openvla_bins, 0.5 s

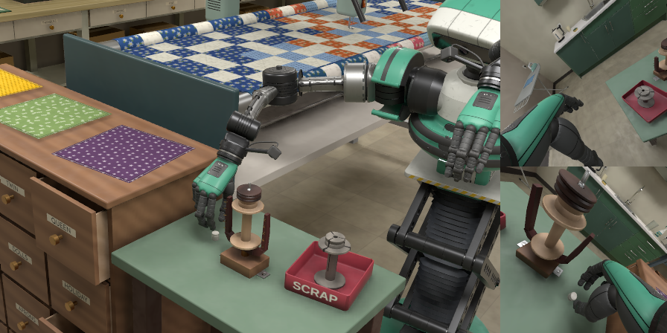R -77 121 1439, -7 90 44, -60 32 -74, 27, tips 15 26 125, 23 68 125, 6 68 125, -10 40 66, -22 39 60. L 392 -9 1176, -6 90 43, 55 -33 76, 96, tips 15 12 123, 21 -106 124, 4 -106 125, -13 -107 122, -28 -104 102. Base. Camera 780, 6 -90 -43

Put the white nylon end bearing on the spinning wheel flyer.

129 137 131 128 127 126 71 128 128 128 128 128 128 128 128 128 128 128 128 128 128 128 128 128 128 128 128 128 255 128 128 128 128 128 128 128 128 128 128 128 128 128 128 128 128 128 128
